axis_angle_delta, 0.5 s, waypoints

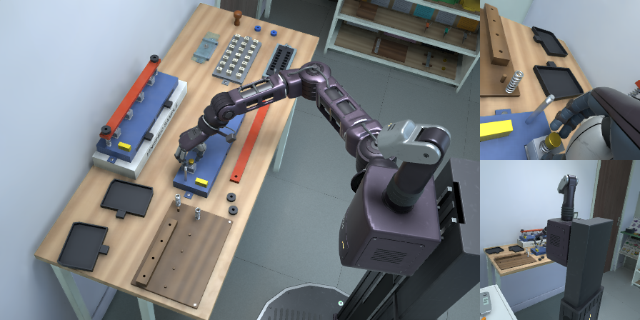R 539 -255 69, 0 8 -100, 87 50 4, 25, tips 12 21 105, 20 59 106, 5 58 105, -9 34 52, -18 33 47. Base. Camera 381 614 1284, 1 -59 -80, -99 -13 8

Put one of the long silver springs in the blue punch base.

position: 0.6 4.6 4.0; rotation: -0.80 -0.02 -0.60 2.2; thumb: 0.0 0.0 0.0; index: 0.0 -0.1 0.0; middle: 0.0 0.0 0.0; ring: 0.0 0.0 0.3; little: 0.1 0.0 0.1
